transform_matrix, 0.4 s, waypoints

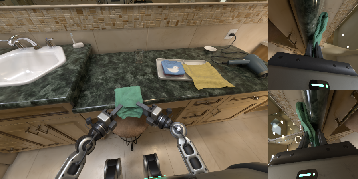R 380 -61 2, 73 67 -15, -10 -10 -99, 30. L 379 39 7, 78 -61 -14, 11 -9 99, 7. Base. Head -6 48. Camera 118 -8 432, 67 -7 -74, -10 -99 0
right matrix: 0.678 -0.105 0.727 0.380 -0.735 -0.102 0.671 -0.061 0.004 -0.989 -0.146 0.002; gripper: 0.030
left matrix: 0.614 0.108 0.782 0.379 0.790 -0.087 -0.607 0.039 0.002 0.990 -0.139 0.007; gripper: 0.007
base: 0.000 0.000 0.000
head: -0.104 0.836

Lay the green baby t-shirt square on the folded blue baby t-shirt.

right matrix: 0.677 -0.105 0.728 0.380 -0.736 -0.101 0.670 -0.061 0.003 -0.989 -0.146 0.006; gripper: 0.014
left matrix: 0.612 0.109 0.783 0.379 0.791 -0.089 -0.606 0.039 0.004 0.990 -0.141 0.006; gripper: 0.006
